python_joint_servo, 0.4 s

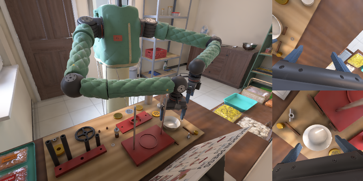R joints 66 17 -81 94 67 -93 90, 730 110 68, 0 0 -100, -26 -96 0, 110. L joints 72 60 -86 120 76 -86 -86, 644 296 115, -2 4 -100, -56 83 4, 93. Torso joints 729. Base. Camera 1212 -306 571, -81 33 -49, 36 93 3
right.servo_j([1.158, 0.298, -1.417, 1.644, 1.172, -1.617, 1.571])
right.gripper.move(0.110)
left.servo_j([1.254, 1.055, -1.498, 2.090, 1.322, -1.509, -1.509])
left.gripper.move(0.093)
torso.move(0.729)
base.move(0.000, 0.000, 0.000)

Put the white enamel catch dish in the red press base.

left.servo_j([1.224, 1.028, -1.532, 2.086, 1.267, -1.471, -1.756])
left.gripper.move(0.090)
